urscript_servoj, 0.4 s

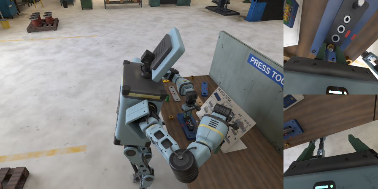R joints 131 73 -101 122 107 -101 50, 345 -350 315, 0 1 -100, 0 -100 -1, 110. L joints 77 33 -85 112 69 -91 9, 377 111 65, 0 0 -100, -94 -35 0, 31. Torso joints 505. Base. Camera -54 -941 1087, 5 80 -60, 100 -6 0
servoj([2.2908, 1.2695, -1.7603, 2.1217, 1.8741, -1.7542, 0.8666]) # right
rq_move(0) # right
servoj([1.3475, 0.5675, -1.4769, 1.9587, 1.1985, -1.5826, 0.1612]) # left
rq_move(184) # left
set_torso([0.505])
set_base([0.000, 0.000, 0.0000])

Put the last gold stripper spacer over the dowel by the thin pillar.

servoj([2.2889, 1.2691, -1.7615, 2.1210, 1.8733, -1.7531, 0.8661]) # right
servoj([1.4608, 0.5771, -1.4104, 2.0203, 1.3410, -1.6757, 0.1994]) # left
set_base([0.000, 0.000, -0.0002])
